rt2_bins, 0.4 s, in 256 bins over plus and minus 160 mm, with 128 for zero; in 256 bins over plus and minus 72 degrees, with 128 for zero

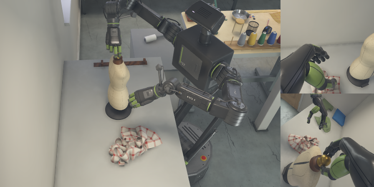R 444 -198 462, 0 0 -100, 49 87 0, 28, tips 15 26 124, 24 70 125, 6 66 125, -10 40 66, -21 39 60. L 468 33 354, -11 -51 -85, -97 23 -1, 59, tips 15 -9 124, 21 -84 126, 4 -84 126, -13 -84 121, -28 -86 109. Base. Camera 1084 831 1509, -41 -52 -75, -82 58 4

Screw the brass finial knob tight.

0 127 128 127 128 129 48 232 129 140 125 127 121 126 128 122 126 128 128 125 128 128 125 127 127 128 128 128 128 97 128 128 128 128 128 128 128 128 128 128 128 128 128 128 128 128 128 128
